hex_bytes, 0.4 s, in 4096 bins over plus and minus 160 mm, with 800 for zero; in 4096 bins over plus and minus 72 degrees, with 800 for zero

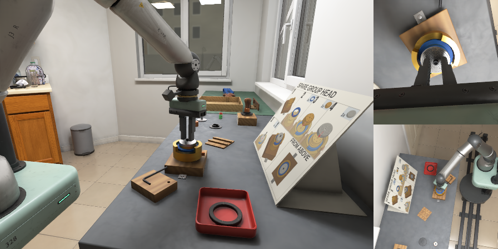R 1 223 630, 0 100 0, -84 0 54, 19. Base. Camera 326, 0 28 96, 100 0 0

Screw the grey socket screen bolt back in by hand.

8017F97FF802803423D49800800800
